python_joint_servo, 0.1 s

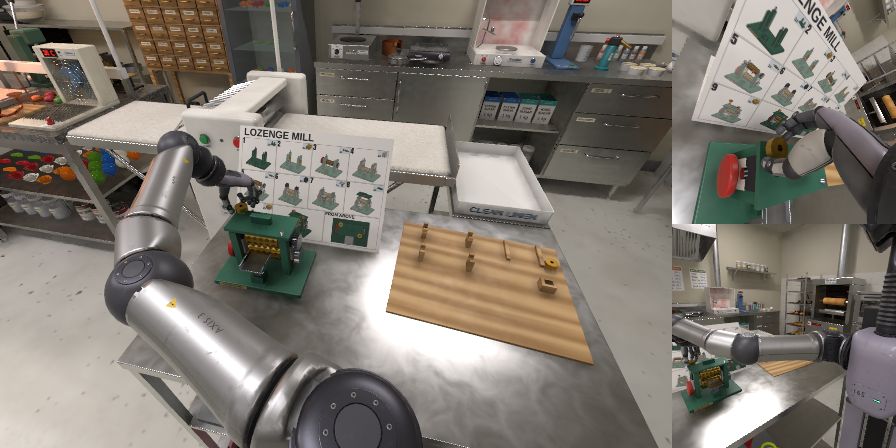R joints 93 15 -98 55 62 -78 58, 410 -607 163, 2 2 -100, -61 -79 -3, 36, tips 13 15 104, 20 63 105, 5 63 105, -8 34 55. Torso joints 714. Base. Head -78 40. Camera 69 -86 597, 16 -75 -64, -98 -21 0
arm.servo_j([1.619, 0.270, -1.719, 0.957, 1.087, -1.369, 1.021])
arm.gripper.move(0.036)
arm.move_thumb(0.013, 0.015, 0.104)
arm.move_index(0.020, 0.063, 0.105)
arm.move_middle(0.005, 0.063, 0.105)
arm.move_ring(-0.008, 0.034, 0.055)
torso.move(0.714)
base.move(0.000, 0.000, 0.000)
head.move(-1.360, 0.699)

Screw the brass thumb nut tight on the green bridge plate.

arm.servo_j([1.725, 0.129, -1.585, 1.319, 1.272, -0.991, 0.265])
